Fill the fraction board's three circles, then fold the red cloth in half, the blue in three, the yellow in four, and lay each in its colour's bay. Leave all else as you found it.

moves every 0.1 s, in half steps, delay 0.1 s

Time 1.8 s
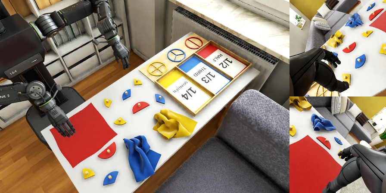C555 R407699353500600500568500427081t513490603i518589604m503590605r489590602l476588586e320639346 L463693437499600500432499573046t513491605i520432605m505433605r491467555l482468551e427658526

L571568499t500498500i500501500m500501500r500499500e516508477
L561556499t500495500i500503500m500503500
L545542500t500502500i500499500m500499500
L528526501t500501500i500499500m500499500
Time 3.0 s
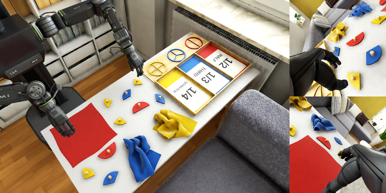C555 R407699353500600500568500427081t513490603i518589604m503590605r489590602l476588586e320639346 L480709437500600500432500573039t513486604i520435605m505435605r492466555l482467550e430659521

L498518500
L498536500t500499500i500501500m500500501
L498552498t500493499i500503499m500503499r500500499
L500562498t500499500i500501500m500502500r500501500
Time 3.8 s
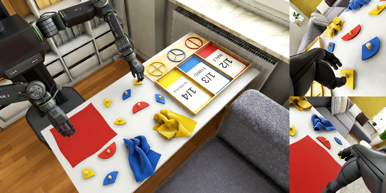C555 R407699353500600500568500427081t513490603i518589604m503590605r489590602l476588586e320639346 L480722436500600500432500573027t513480604i520440606m505440605r492467555l482467550e431660519

L496524499
hold
hold
L498500502
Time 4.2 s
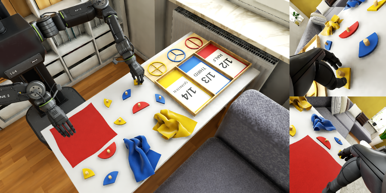C555 R407699353500600500568500427081t513490603i518589604m503590605r489590602l476588586e320639346 L480726436500600500432500573029t513481604i520440605m505440606r492467555l482467550e432661518

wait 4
L496496499
hold
hold
hold
Lt500498501i500503500m500504500
Lt500496501i500505500m500506500
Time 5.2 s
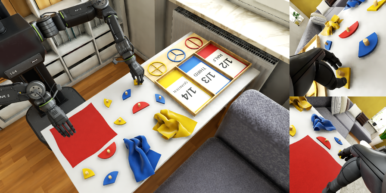C555 R407699353500600500568500427081t513490603i518589604m503590605r489590602l476588586e320639346 L480726436500600500432500573029t513481604i520440605m505440606r492467555l482467550e432661518

Lt500496500i500505500m500506499
Lt500494500i500505500m500506500
Lt500495500i500505500m500506500
Lt500496500i500505500m500505500
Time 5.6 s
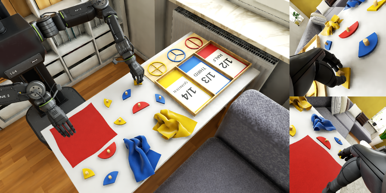C555 R407699353500600500568500427081t513490603i518589604m503590605r489590602l476588586e320639346 L480726436500600500432500573018t513477605i520445605m505447605r492467555l482467550e432661518

Lt500495500i500505500m500506500
Lt500495500i500506500m500506500
L498498502t500498500i500506500m500504500
Lt500500499i500506500m500500499
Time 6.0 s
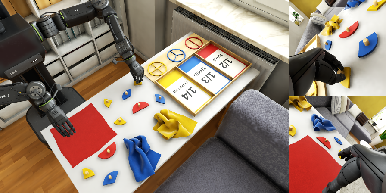C555 R407699353500600500568500427081t513490603i518589604m503590605r489590602l476588586e320639346 L480726436500600500432500573007t513472605i520452606m505453606r492467555l482467550e432661518

Lt500494498i500502499m500504498
Lt500489497i499502498m500506497r500499499l500500499
Lt500488497i499502498m500507497r500500497l500500498
hold
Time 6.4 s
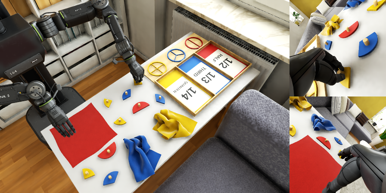C555 R407699353500600500568500427081t513490603i518589604m503590605r489590602l476588586e320639346 L480726436500600500432500573005t513471605i520455605m506453606r492466555l482467549e432661519

Lr500500498l500500498
Lm499507497r500500498l500500498
Lr500500498
Lr500500498l501499498
hold
Lr500499498l500499498
L498492500
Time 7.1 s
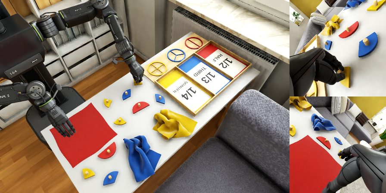C555 R407699353500600500568500427081t513490603i518589604m503590605r489590602l476588586e320639346 L480726436500600500432500573004t513471605i520454605m506453606r492467550l482466545e432661519

L498484500
L498470500
L500460502502498500500r500499499l500500499
L506454509502494500500
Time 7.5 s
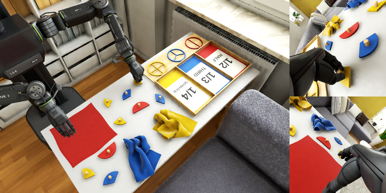C555 R407699353500600500568500427081t513490603i518589604m503590605r489590602l476588586e320639346 L480724436500600500432500573004t513471605i520454605m506453606r492466549l482465544e432661519

L517456521502488500500
L534466539500480500500
L549476555500470500500
L559486567500464500500
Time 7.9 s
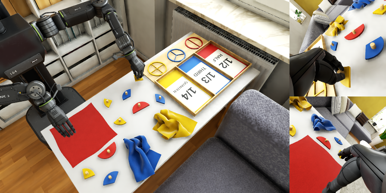C555 R407699353500600500568500427081t513490603i518589604m503590605r489590602l476588586e320639346 L481719438500600500429500571004t513471605i520454605m506453606r492465548l482465543e431661520

L566490575500460498500
L569492577500458498500
L571492578500458498500
L571494578500458498500t500488496i499504498m499508496r499499499
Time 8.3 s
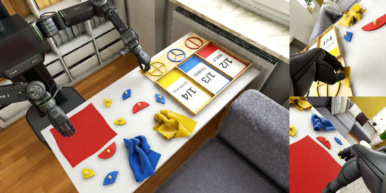C555 R407699353500600500568500427081t513490603i518589604m503590605r489590602l476588586e320639346 L492716449500600500416500554004t513471605i520454605m506453606r492465548l482465543e429662523

L569494577500458498500t500487496i499505498
L563498570500462498500m499509496
L554504560500468500500
L542512548502478500500
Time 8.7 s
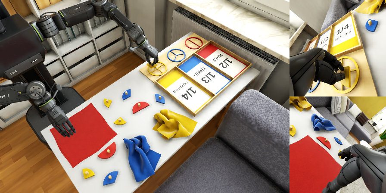C555 R407699353500600500568500427081t513490603i518589604m503590605r489590602l476588586e320639346 L503716461500600500406500535004t513470605i520455605m506453606r491464547l482465543e429662523

L532516534502486498500
L522514524502492498500
L513510517500494498500t500491497i499502499m499507496
L506506509
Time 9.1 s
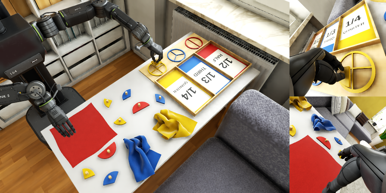C555 R407699353500600500568500427081t513490603i518589604m503590605r489590602l476588586e320639346 L509718467500600500403500525003t513470605i520455605m505453606r491464547l482465543e430662522

Li499503499
Lm500507497
hold
hold
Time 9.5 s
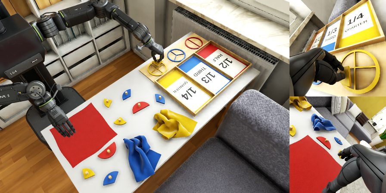C555 R407699353500600500568500427081t513490603i518589604m503590605r489590602l476588586e320639346 L510719468500600500403500524004t514470605i520454605m505454606r491464547l482465543e430662522

L496498499500502500500
L496498499500504500500
L496500499500508498500
L496502499500510498500
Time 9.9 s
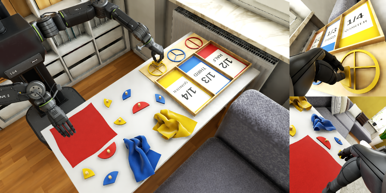C555 R407699353500600500568500427081t513490603i518589604m503590605r489590602l476588586e320639346 L510719468500600500403500524004t514470605i520454605m505454606r491464547l482465543e430663522

L496504499500514498500
L496506499500516498500
L496506497500516498500t498491497
L496506497500516498500
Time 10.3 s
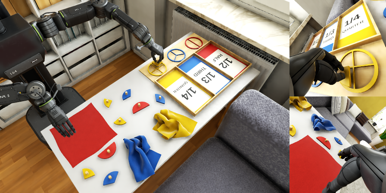C555 R407699353500600500568500427081t513490603i518589604m503590605r489590602l476588586e320639346 L510720468501600500405501531004t514470605i520454605m505454606r491464547l482465543e430663522

L496504497500512498500
hold
L498500500500504500500
hold
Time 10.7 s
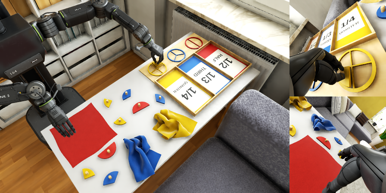C555 R407699353500600500568500427081t513490603i518589604m503590605r489590602l476588586e320639346 L510721468502600500407501537004t513471605i520455605m505454606r491464547l482465543e430663522

L498498500500502500500
hold
hold
hold
hold
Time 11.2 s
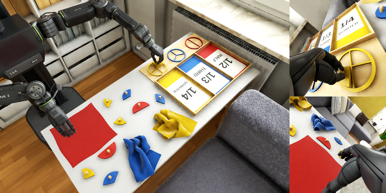C555 R407699353500600500568500427081t513490603i518589604m503590605r489590602l476588586e320639346 L510721468502600500408501538004t513471605i520455605m505454606r491464547l482465543e430663522

L498498502500498500500
L498500502500496500500
L498502502500494500500
L496506499500494500500
L496508499500494500500
L498508500
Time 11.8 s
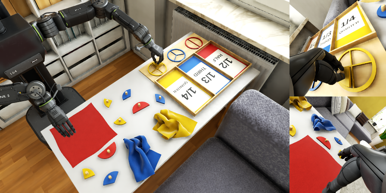C555 R407699353500600500568500427081t513490603i518589604m503590605r489590602l476588586e320639346 L510722468502600500407501537004t513471605i520455605m505454606r491464547l482465543e430663522

L498506500
L498504500
hold
hold
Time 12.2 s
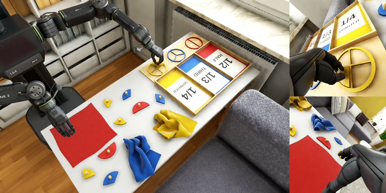C555 R407699353500600500568500427081t513490603i518589604m503590605r489590602l476588586e320639346 L510724468501600500406501534004t513471605i520455605m505454606r491464547l482465543e430663522

hold
Lt499493498i499502500m500505498
Lt499498499i500501500m500502499
Lt500501500i500499500m500499500
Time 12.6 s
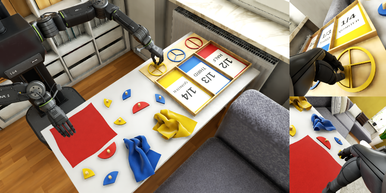C555 R407699353500600500568500427081t513490603i518589604m503590605r489590602l476588586e320639346 L510724468501600500406501534004t513471605i520454605m505453606r491464547l482465543e430663522

Lt500501500m500499500
Lt500501500i500498500m500498500
Lt500502500i500497500m500497500
Lt500505500i500494500m500493500r500501501l500500501
Lt500510500i500489500m500488499r500501504l501502502
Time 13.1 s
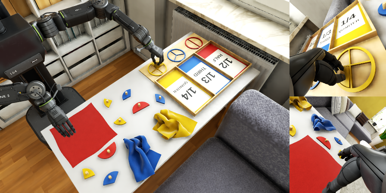C555 R407699353500600500568500427081t513490603i518589604m503590605r489590602l476588586e320639346 L510724468501600500406501534008t513473605i520453605m505451606r491464547l482465543e430663522

Lt500507500i500490500m500491499r500501503l501501504
Lr500501505l500501503
Lm500499500
Lr500501504l500500501
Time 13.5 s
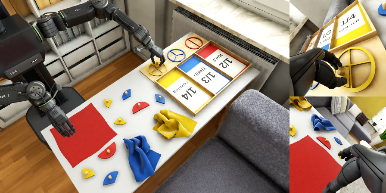C555 R407699353500600500568500427081t513490603i518589604m503590605r489590602l476588586e320639346 L510724468501600500406501534028t513481605i520441605m505440605r491466551l482467546e430663522

Lt499500500r500500502l501500501
Ll501500501
Lr500500501l500500501
Ll500500501
Ll500500501
L498490502l500500501
L498480502
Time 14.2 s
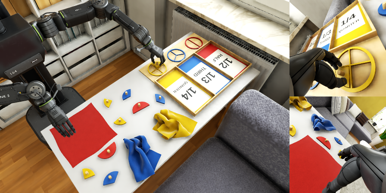C555 R407699353500600500568500427081t513490603i518589604m503590605r489590602l476588586e320639346 L510724468501600500406501534029t512482605i520440605m505440605r491466556l482467549e430663522

L498466500l501500501
L496454499
L496454499
L496460499
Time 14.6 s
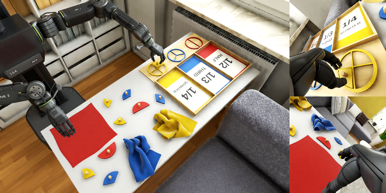C555 R407699353500600500568500427081t513490603i518589604m503590605r489590602l476588586e320639346 L510719468502600500406501534029t512482605i520440605m505440605r491466556l482467550e430663522

L498474500
L498484500
hold
hold
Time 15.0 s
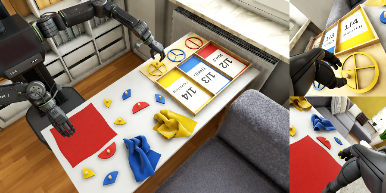C555 R407699353500600500568500427081t513490603i518589604m503590605r489590602l476588586e320639346 L510715468501600500406501534029t512482605i520440605m505440605r491466556l482467550e429663523

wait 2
L489494492500504500500
L477490482500510500500
L456484462500518502500
L437482444500526502500
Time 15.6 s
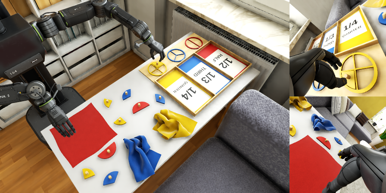C555 R407699353500600500568500427081t513490603i518589604m503590605r489590602l476588586e320639346 L509715467501600500407501536029t512482605i520440605m505440605r491466556l482467550e429663523

L420484427500534502500
L408488414500540502500e495494503
L399494407500544502500e498494498
L395498404500544502500e503492492
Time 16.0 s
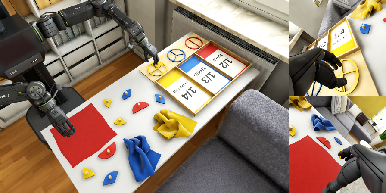C555 R407699353500600500568500427081t513490603i518589604m503590605r489590602l476588586e320639346 L499713457501600500413501550029t512482605i520440605m505440605r491466556l482467550e428663525

L393500404500544502500e507492485
L392500401500544502500e512490480
L392500401500546500500e515486474
L392500401500546500500
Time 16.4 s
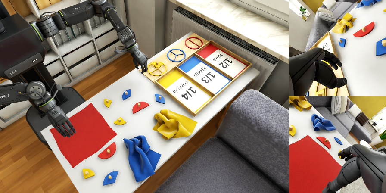C555 R407699353500600500568500427081t513490603i518589604m503590605r489590602l476588586e320639346 L486713445501600501425500566029t512482605i520440605m505440605r491466556l482467550e429662523

L392502401500546502500
L394502402500544502500
L394502402500544502500
L392502401500544502500
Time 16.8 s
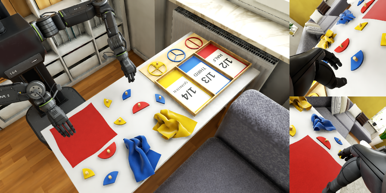C555 R407699353500600500568500427081t513490603i518589604m503590605r489590602l476588586e320639346 L470713430501600501442500582029t512482605i520440605m505440605r491466556l482467550e432659518

L393502404500544502500e527478430
L397506406498542502500e526480425
L409514419498536500500e522480425
L423528431498528500500e519492430
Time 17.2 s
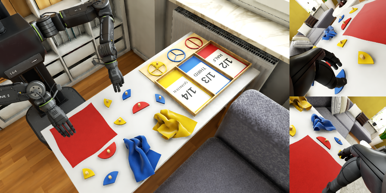C555 R407699353500600500568500427081t513490603i518589604m503590605r489590602l476588586e320639346 L454714415500600501463499593029t512482605i520440605m505440605r491466556l482467550e436656508

L444540451500518500500
L461548467
L477550482
L486546489
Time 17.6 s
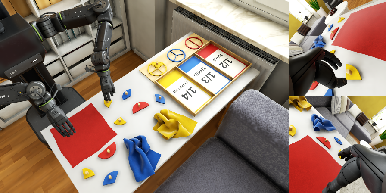C555 R407699353500600500568500427081t513490603i518589604m503590605r489590602l476588586e320639346 L443718405500600501476499597029t512482605i520440605m505440605r491466556l482467550e438656499

L492536497
L496526499
hold
hold
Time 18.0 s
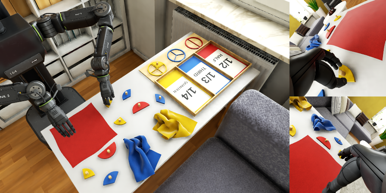C555 R407699353500600500568500427081t513490603i518589604m503590605r489590602l476588586e320639346 L441725403500600501477499597029t512482605i520440605m505440605r491466556l482467550e439658497

hold
hold
hold
Lt500493500i500505500m500505500
hold
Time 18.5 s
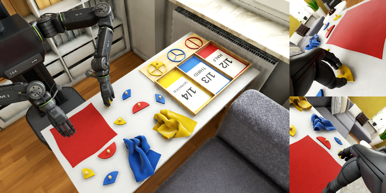C555 R407699353500600500568500427081t513490603i518589604m503590605r489590602l476588586e320639346 L441726403500600501477499597028t512481605i520441605m505440605r491466556l482467550e439658496

Lt500494500i500505500m500506500
Lt500494500i500505500m500506500
Lt500494500i500505500m500506500
Lt500494500i500506500m500506500
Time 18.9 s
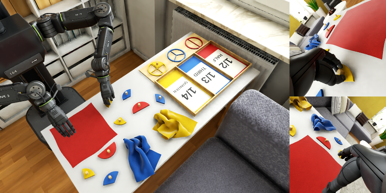C555 R407699353500600500568500427081t513490603i518589604m503590605r489590602l476588586e320639346 L441726403500600501477499597012t512473605i520448605m505448606r491466556l482467550e439658496

Lt500494500i500506500m500506500
Lt500499500
Lt501494498i499502499m500502498r500500499
Lt501488496i498503498m500503497r500500498l500500498
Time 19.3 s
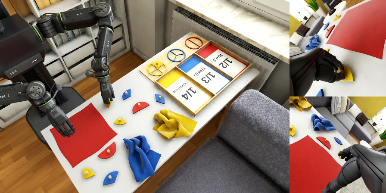C555 R407699353500600500568500427081t513490603i518589604m503590605r489590602l476588586e320639346 L441726403500600501477499597006t512471606i521452606m505453606r491466556l482467550e439658496

Lt502484494i498505498m499505497r500500497
Lt501487495i499506498
Li499507497r500500498l501500498
Lr500500498
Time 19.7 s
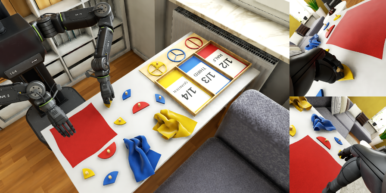C555 R407699353500600500568500427081t513490603i518589604m503590605r489590602l476588586e320639346 L441726403500600501477499597003t513467604i520450606m504453605r491467553l482467548e439658496

Li498508497r500500498l501500498
hold
Lr500500498l500500498
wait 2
L496492499m501504498r500499498l500499499
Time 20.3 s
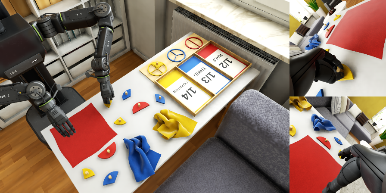C555 R407699353500600500568500427081t513490603i518589604m503590605r489590602l476588586e320639346 L441726403500600501477499597003t513467604i520450605m504453605r492467550l482467544e439658496

L496486499
L498472500
L498460502
L501450504
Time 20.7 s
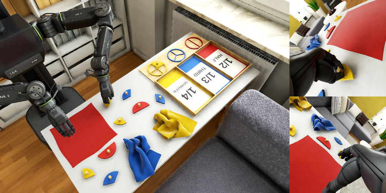C555 R407699353500600500568500427081t513490603i518589604m503590605r489590602l476588586e320639346 L441725403500600501477499597003t513467604i520450605m505453605r492466548l482466544e439658497

L507448507500496500500
L523454518500488500500t500489496r500499499l500499499
L543464532500480500500
L565478548500472500500e489496541
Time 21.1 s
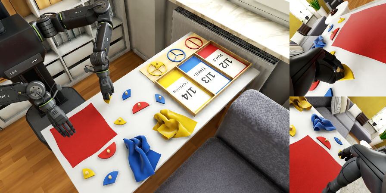C555 R407699353500600500568500427081t513490603i518589604m503590605r489590602l476588586e320639346 L443717404500600500474500597003t513467604i520450605m505453605r492465548l482465543e438656499

L581488561500464500500
L590494567500460500500
L595496572500458500500
L597498572500456498500
